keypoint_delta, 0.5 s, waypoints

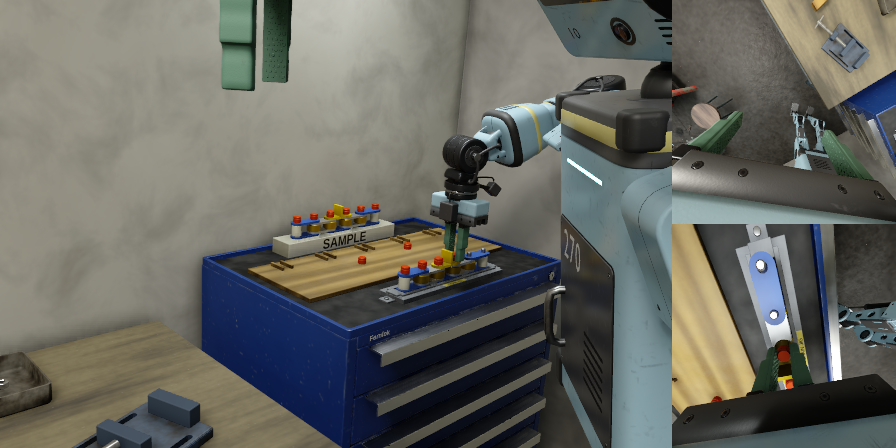R 266 399 1301, 0 100 0, 67 0 -74, 17. L -55 19 497, 0 100 0, 11 0 99, 110. Base. Camera 1418, 1 26 97, 100 -6 0

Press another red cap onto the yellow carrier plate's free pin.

R500499500492500510508500490 L500500500
